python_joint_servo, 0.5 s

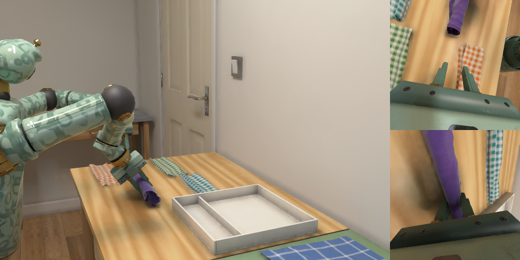R joints 129 7 -124 111 -138 74 4, 557 -15 34, 57 1 -82, 82 0 57, 26. L joints 117 62 -101 100 -85 82 -80, 541 244 91, 0 -49 -87, -100 0 1, 35. Torso joints 168. Base. Camera 190 -1307 521, 39 90 -21, 92 -40 -1
right.servo_j([2.257, 0.127, -2.160, 1.939, -2.413, 1.290, 0.069])
right.gripper.move(0.026)
left.servo_j([2.041, 1.075, -1.765, 1.753, -1.480, 1.432, -1.404])
left.gripper.move(0.035)
torso.move(0.168)
base.move(0.000, 0.000, 0.000)

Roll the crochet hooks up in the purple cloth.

right.servo_j([2.214, 0.170, -2.084, 1.794, -2.050, 1.249, -0.257])
right.gripper.move(0.022)
